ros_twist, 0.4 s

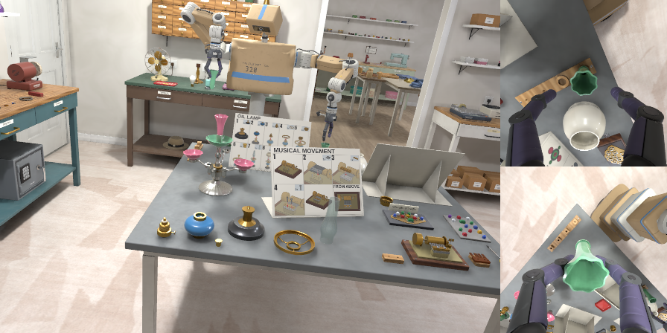R 302 -275 433, 0 -1 -100, -64 77 0, 23, tips 0 -19 145, 0 21 146. L 350 420 157, 0 0 -100, -88 47 0, 83, tips 0 50 146, 0 -50 147. Base. Camera 2530 -66 766, -93 2 -36, -1 99 10

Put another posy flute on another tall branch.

right_twist: {linear: {x: 0.002, y: -0.001, z: -0.001}, angular: {x: 0.00, y: 0.00, z: 0.00}}
right_gripper: {position: 0.008}
right_thumb: {thumb_x: 0.000, thumb_y: 0.000, thumb_z: 0.000}
right_index: {index_x: 0.000, index_y: 0.000, index_z: 0.000}
left_twist: {linear: {x: 0.000, y: -0.001, z: -0.023}, angular: {x: 0.00, y: 0.00, z: 0.00}}
left_gripper: {position: 0.077}
left_thumb: {thumb_x: 0.000, thumb_y: 0.001, thumb_z: 0.000}
left_index: {index_x: 0.000, index_y: 0.004, index_z: 0.000}
cmd_vel: {linear: {x: 0.000, y: 0.000}, angular: {z: 0.000}}
